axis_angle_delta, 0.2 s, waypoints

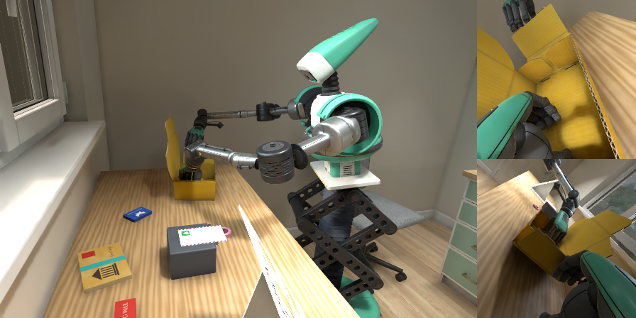R 603 -248 82, 18 35 -92, -4 94 35, 57, tips 15 11 124, 21 83 126, 4 83 125, -12 84 122, -27 85 109. L 565 47 17, -1 0 -100, -34 94 0, 44, tips 15 -18 124, 21 -76 125, 4 -76 125, -12 -77 122, -27 -79 109. Base. Camera 413 1108 495, -1 -95 -31, -100 0 5

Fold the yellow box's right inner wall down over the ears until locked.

right position: 0.0 2.2 0.5; rotation: 0.91 -0.30 -0.30 1.7; gripper: 5.7; thumb: 0.0 0.0 0.0; index: 0.0 0.1 0.0; middle: 0.0 -0.1 0.0; ring: 0.0 0.1 0.0
left position: -0.1 0.2 -1.3; rotation: -0.10 0.93 -0.36 0.3; gripper: 4.5; thumb: -0.1 0.0 0.0; index: 0.0 0.0 0.1; middle: 0.0 0.0 0.0; ring: 0.0 0.0 0.0
base: 0.0 0.0 0.0
